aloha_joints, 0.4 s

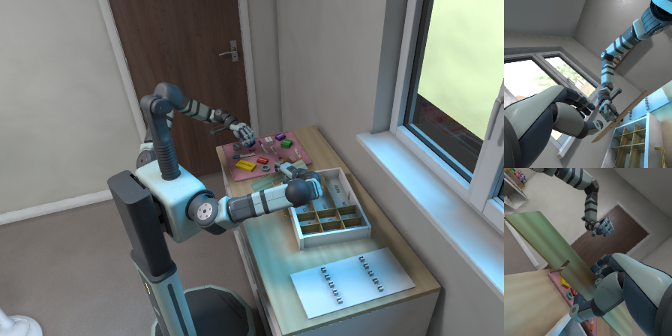R joints 122 44 27 100 -33 -39 -81, 481 -93 967, 2 59 -81, 7 81 59, 30, tips 13 10 91, 13 69 91, 5 37 54, -8 36 48. L joints 137 30 6 101 -70 -32 -59, 455 72 1075, 0 -71 -71, 0 71 -71, 20, tips 13 -23 105, 18 -56 106, 4 -56 105, -10 -56 102. Torso joints 670. Base. Camera -380 -1086 2025, 47 64 -60, 76 -64 -9
[2.397, 0.516, 0.105, 1.762, -1.222, -0.556, -1.033, 0.25, 0.013, -0.023, 0.105, 0.018, -0.056, 0.106, 0.004, -0.056, 0.105, -0.010, -0.056, 0.102, 2.137, 0.763, 0.469, 1.749, -0.579, -0.682, -1.418, 0.37, 0.013, 0.010, 0.091, 0.013, 0.069, 0.091, 0.005, 0.037, 0.054, -0.008, 0.036, 0.048, 0.670, 0.000, 0.000, 0.000]

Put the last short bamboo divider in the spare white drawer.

[2.333, 0.466, 0.130, 1.780, -1.211, -0.494, -1.102, 0.26, 0.013, -0.023, 0.104, 0.018, -0.056, 0.105, 0.003, -0.056, 0.105, -0.010, -0.056, 0.102, 1.977, 0.644, 0.632, 1.649, -0.681, -0.633, -1.367, 0.19, 0.013, 0.013, 0.091, 0.014, 0.065, 0.091, 0.005, 0.037, 0.054, -0.008, 0.035, 0.048, 0.670, 0.000, 0.000, 0.000]
